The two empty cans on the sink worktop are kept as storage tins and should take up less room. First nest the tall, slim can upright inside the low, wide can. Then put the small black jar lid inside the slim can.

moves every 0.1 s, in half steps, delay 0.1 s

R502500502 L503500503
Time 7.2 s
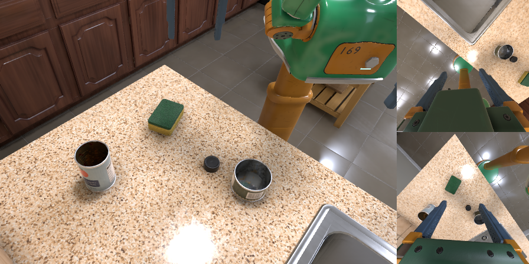C549 R504577381500600500600500508080e552530370 L598577340499600500400499492080e631531376

R490504492500494502500
R469508475500486508500
R447516460500468516500
R435520451501448525500
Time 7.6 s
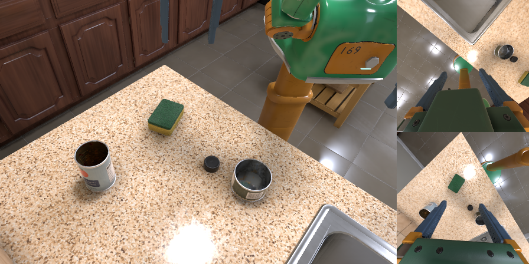C549 R499578377497600500599503515080e550530369 L598577340499600500400499492080e631531376

R433522449499436531500
R439520452501432533500
R446518455501430535500e511494506 L503500505
R452518459501430535500
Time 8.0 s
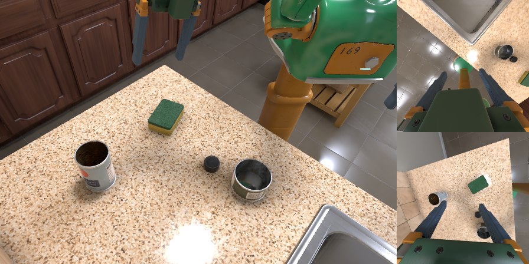C549 R485583366477597496579521557080e549532367 L598577339499600500400499492080e631531376

R453516461501430535500
R453516461501430535500
R458518460501430533500
R460518460501430533500
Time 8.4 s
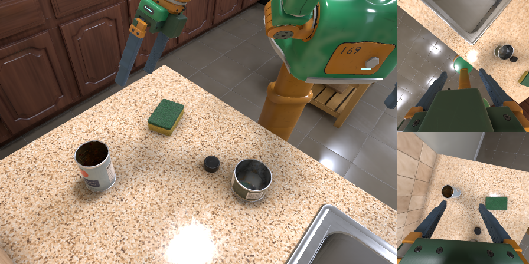C549 R475587357461590480535535587080e550529370 L598577340499600500400499492080e631531376

R463518463501430533500
R465518464499430534500e449486544
R467520464499430533500e441498536
R469522465501430533500e434508531
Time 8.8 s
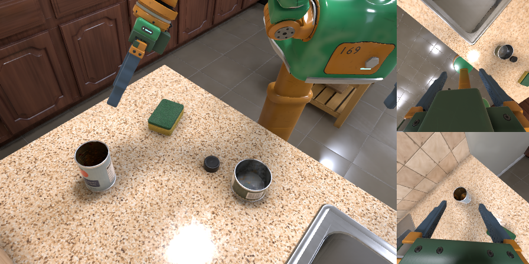C549 R466591349456580459480536591080e542525379 L597577340499600500400499492080e631531376

R469524463501430533500e429516523
R471526465501430533500e426528512
R472528467501430533500e426540502
R472530467499430534500e428554492
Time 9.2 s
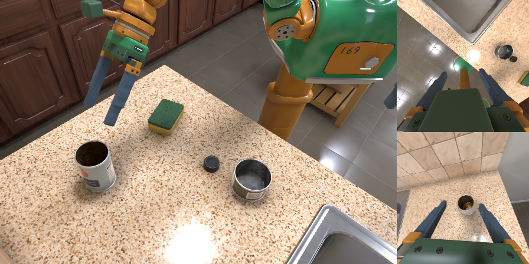C549 R459597341465571439431525568080e527529383 L597578340499600500400499492080e631531376

R474534470499434533500e432564483
R477538474500442529500e437572480
R483542482499454524500e447568488
R490544490498466518500
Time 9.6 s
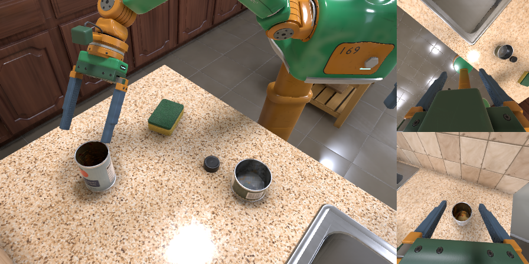C549 R454605334481566427405506531080e513541380 L597577340499600500400499492080e632531376

R497532495500480510500
R500514502
hold
R503498503
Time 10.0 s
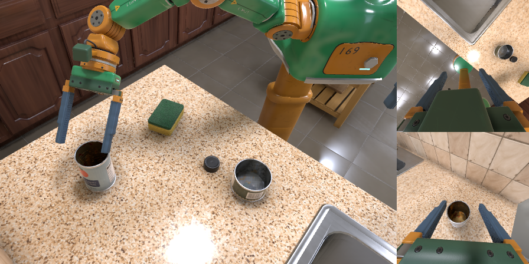C549 R453611333486565425402500519080e508549381 L597577340499600500400499492080e632531376

hold
hold
hold
R505498503
hold
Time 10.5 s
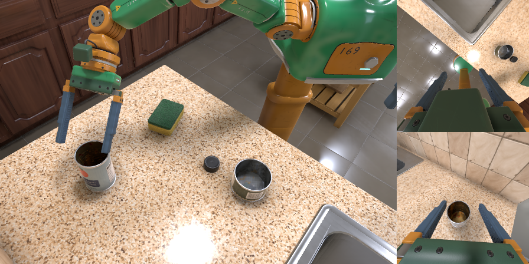C549 R453611333486565425402500519080e508549381 L597577340499600500400499492080e631532376

hold
hold
R503502503
R510520500
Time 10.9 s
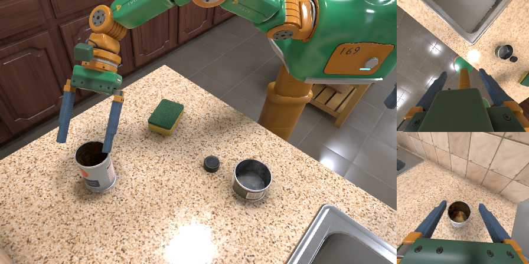C549 R453611333486565425402500519080e508549381 L598577340499600500400499492080e631532376

R515538499
R513544499
R510544500
R507536504
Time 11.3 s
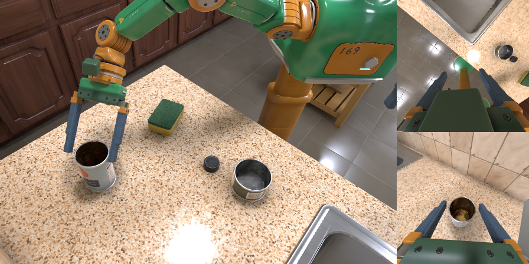C549 R455618332486564425402500519080e507551381 L597577340499600500400499492080e631532376

R505526505
R503514503500498500500
hold
hold
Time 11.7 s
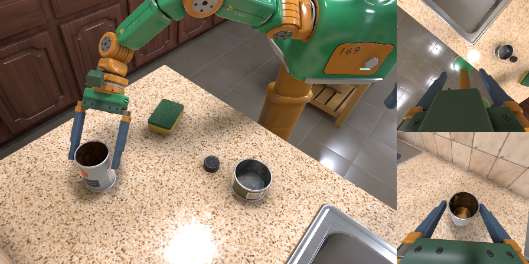C549 R455623332486564425402500518080e505554381 L597577340499600500400499492080e631532376

R503498503500500500480
hold
hold
hold
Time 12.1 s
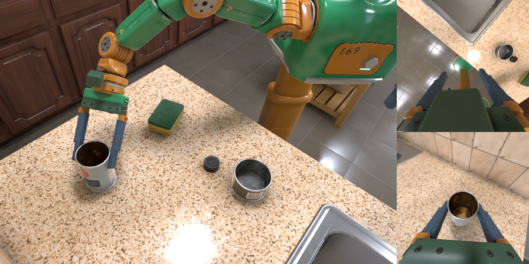C549 R455623332486564425402500518064e505554381 L598577340499600500400499492080e631532376

hold
R502498502500500500495
hold
R503498503
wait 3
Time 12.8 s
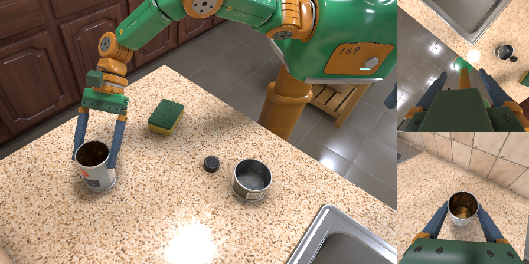C549 R455623332486564425402500518064e505554381 L597577340499600500400499492080e631532376

hold
R506472501
R512446501500496500500
R537432500500488500500
R566432500498478500500
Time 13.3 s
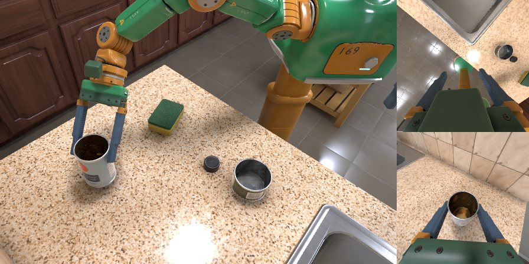C549 R457616332488565425401500516064e507551380 L597577340500600500400500492080e631532376

R588440499498470500500
R600454499498464500500e537462490
R604468500500462500500e537472481
R606478501500462498500
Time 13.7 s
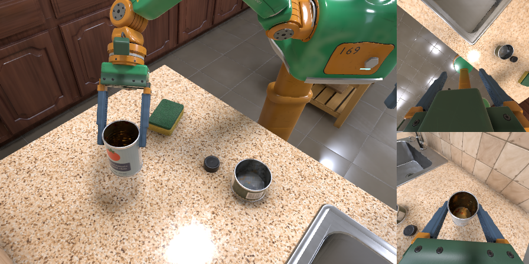C549 R475605332503564424400499496064e515540379 L598577340500600500400500492080e631532376

R607484499500462498500
R608488501498460498500
R608490503498460498500
R607492505500460498500
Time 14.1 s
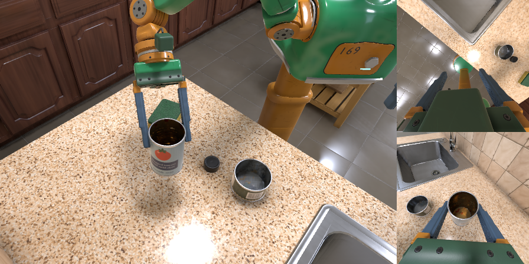C549 R496602331522564427405499470064e524534377 L598578340500600500400500492080e631531376

R605496505500460498500
R605500505500462498500
R605502505500462498500
R603504506500462498500
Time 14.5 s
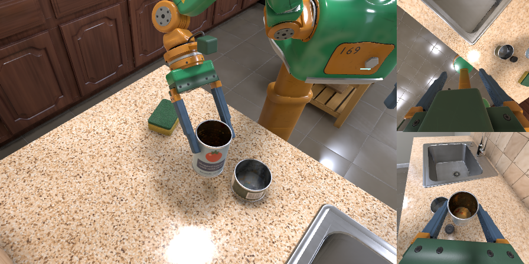C549 R517602332540565435415499447064e531531376 L598577340500600500400500492080e631531376

R594508508500464498500
R584510508500470498500
R568514507500476498500
R550516505500480498500
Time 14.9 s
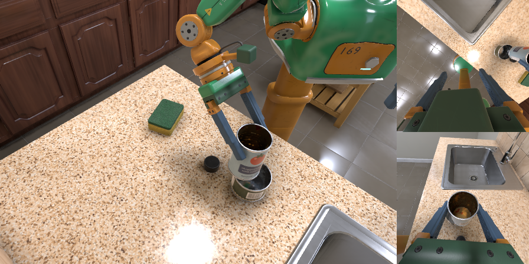C549 R536603332554565446430500429064e538529374 L598577340500600500400500492080e631531376

R528510504
R511504505
hold
hold
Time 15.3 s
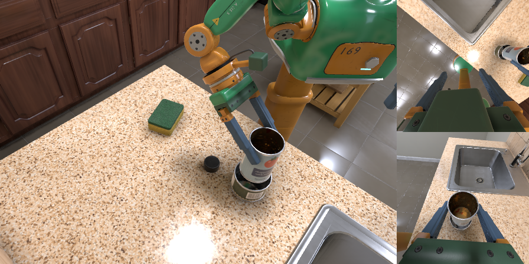C549 R540605332558564450435501424064e539530372 L597578340499600500400499492080e631531376

R503506503
R506514501
R503526503
R503536503
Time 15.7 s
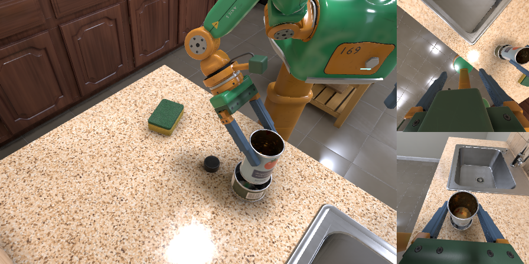C549 R541608332558564450435500424064e539530372 L598577340499600500400499492080e631531376

R501542504
R501544504
R501540504
R503534505
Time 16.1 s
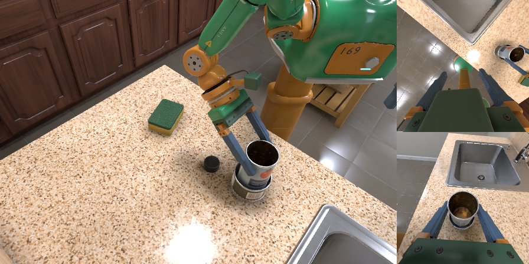C549 R541617332558564450435501424064e534535368 L597577340499600500400499492080e631531376

R503524505
R502518502
R502510502
hold
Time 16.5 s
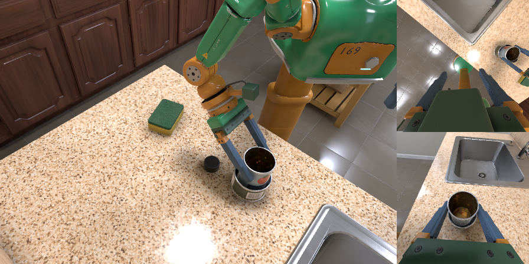C549 R541622332558564450434500425064e530538366 L598577340499600500400499492080e631531376

hold
hold
R502498502500498500515
hold
hold
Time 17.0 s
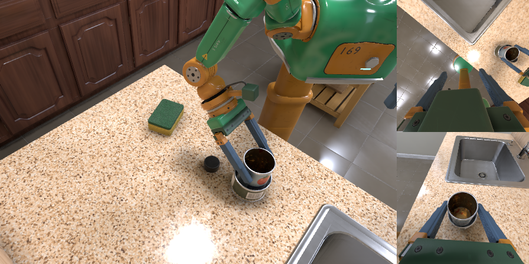C549 R541622332558564450435500424078e530539366 L598577340499600500400499492080e631531376

hold
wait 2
R497480505
R492458510
R487442513
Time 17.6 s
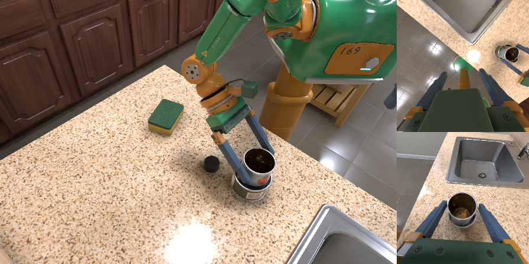C549 R540619333558564451435500424079e531538366 L597578340499600500400499492080e631531376

R482438517
R460446526498500500500
R437466537
R427508543
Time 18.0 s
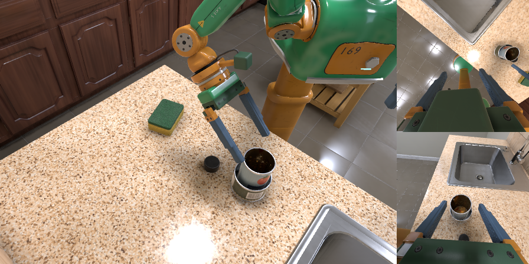C549 R533608338558565450435500424079e534532372 L598577340499600500400499492080e631531376

R429548542500500500485
R448570532
R469576522
R487568513
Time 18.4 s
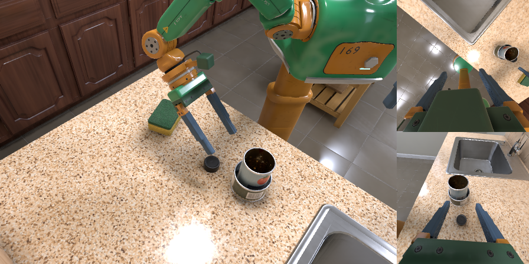C549 R520618345559564450435501424064e520539374 L597577340499600500400499492080e631531376

R496554507
R499530504
hold
R501500504
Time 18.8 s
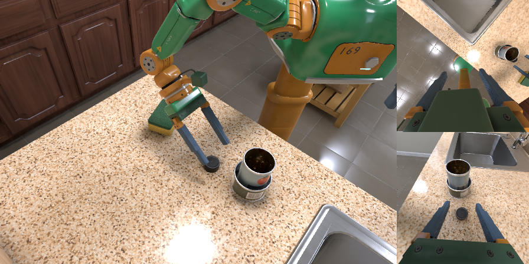C549 R519627346558564450435500424064e513547374 L598577340499600500400499492080e632531376

hold
R502502502
R502516502
R502532502500500500496
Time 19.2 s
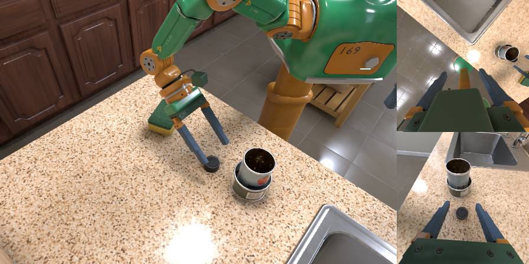C549 R519628346558564450435500424064e513547374 L598577340499600500400499492080e631531376

R501536504
R501534504500500500495
R502528502
R502522502
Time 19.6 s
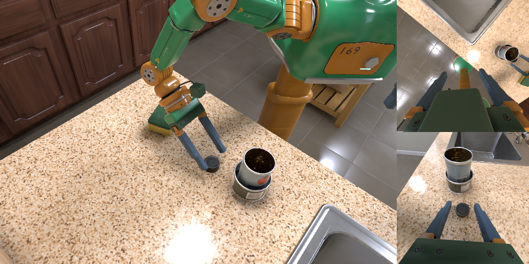C549 R519636346559564450435500424056e509552375 L597577340499600500400499492080e631531376

R502512502
hold
hold
R503498503500500500480
hold
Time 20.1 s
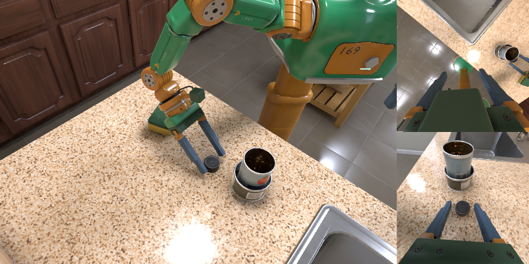C549 R519638346558564450435500424056e508554375 L598577340499600500400499492080e631531376

hold
R502500502500500502496
hold
hold
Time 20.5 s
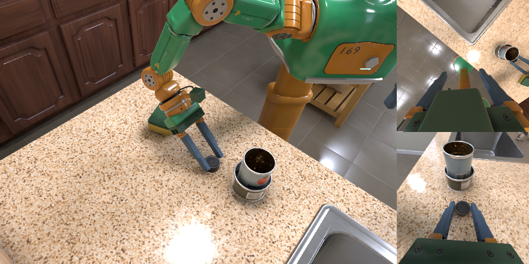C549 R519638346558564450435500424039e508554375 L597577340499600500400499492080e631531376

hold
hold
R499482504512514492500
R499468506524530485500
R500468508538546476500
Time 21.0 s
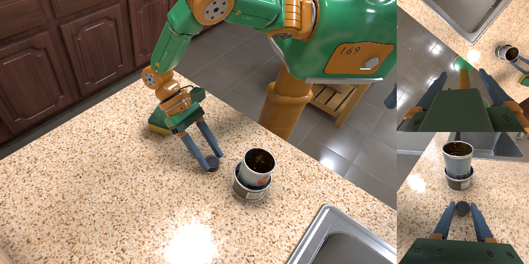C549 R518637346558565450432504427039e509553375 L597578340499600500400499492080e631531376

R499478512548558468500
R497486514555566465500
R495492513555566465500
R495494513555566465500
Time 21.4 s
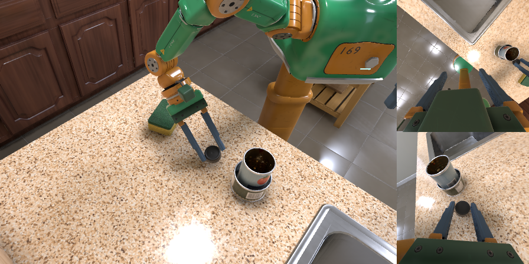C549 R518632348552570451415539465039e515548371 L598577340499600500400499492080e631531376

R495498515555568465500
R496500518555568465500
R496500518557568463500
R498502518557566463500
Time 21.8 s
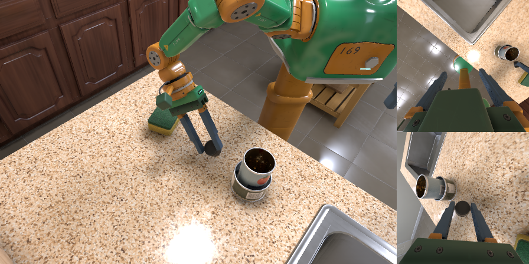C549 R516631351549575456427563526039e519548366 L597577340499600500400499492080e631531376

R498504520555566465500
R498504520554568467500
R498506520555568465500
R500508520555566465500
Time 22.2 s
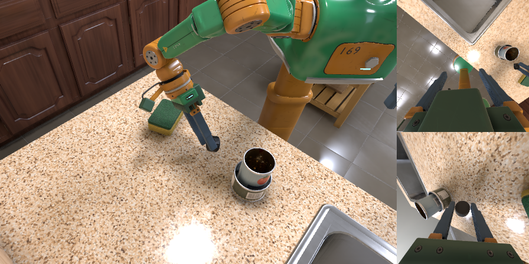C549 R516632354550579464469556577039e521551362 L597577340499600500400499492080e631531376

R502508521554564467500
R502508519550560470500
R502510517543552473500
R503514515533542479500
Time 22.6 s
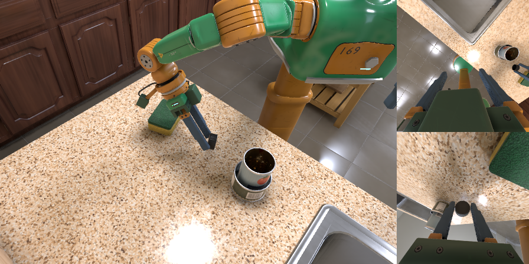C549 R515634358555578470520522595039e521557360 L597577340499600500400499492080e631531376

R504516511524530485500
R503510507514516493500
R501502504505506497500
hold
